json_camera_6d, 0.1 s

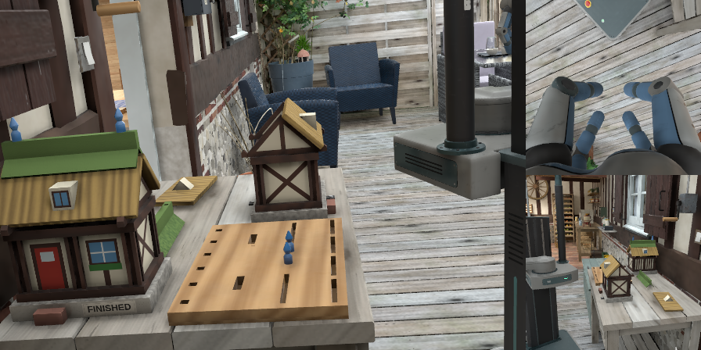R 681 -339 1616, 9 96 26, -31 -22 93, 50, tips 0 -35 157, 35 0 158, 0 35 157, -35 0 158. Base. Camera 460, -10 -96 -25
{"arm": {"position": [0.681, -0.339, 1.616], "rotation": [-0.947, 0.164, -0.277, -0.309, -0.220, 0.925], "gripper": 0.050, "thumb": [0.000, -0.035, 0.157], "index": [0.035, 0.000, 0.158], "middle": [0.000, 0.035, 0.157], "ring": [-0.035, 0.000, 0.158]}, "base": [0.000, 0.000, 0.000]}

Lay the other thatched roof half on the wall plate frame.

{"arm": {"position": [0.681, -0.339, 1.615], "rotation": [-0.947, 0.164, -0.277, -0.309, -0.221, 0.925], "gripper": 0.050, "thumb": [0.000, -0.035, 0.157], "index": [0.035, 0.000, 0.158], "middle": [0.000, 0.035, 0.157], "ring": [-0.035, 0.000, 0.158]}, "base": [0.049, 0.000, -0.002]}
